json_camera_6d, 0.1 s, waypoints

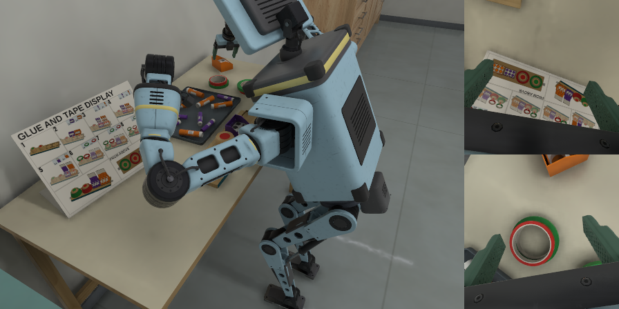R -40 -491 1684, -20 49 85, 93 -19 33, 94. L -218 -77 1020, -15 70 70, -47 57 -67, 110. Base. Camera 833, -3 -77 -64
{"right": {"position": [-0.040, -0.491, 1.684], "rotation": [-0.320, -0.850, 0.418, 0.926, -0.188, 0.326], "gripper": 0.094}, "left": {"position": [-0.218, -0.077, 1.020], "rotation": [0.870, 0.430, -0.242, -0.470, 0.570, -0.674], "gripper": 0.110}, "base": [0.000, 0.000, 0.000]}

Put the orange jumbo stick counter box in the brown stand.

{"right": {"position": [-0.042, -0.525, 1.779], "rotation": [-0.455, -0.850, 0.265, 0.854, -0.331, 0.402], "gripper": 0.094}, "left": {"position": [-0.218, -0.077, 1.019], "rotation": [0.871, 0.422, -0.250, -0.469, 0.569, -0.675], "gripper": 0.110}, "base": [0.000, 0.000, 0.000]}
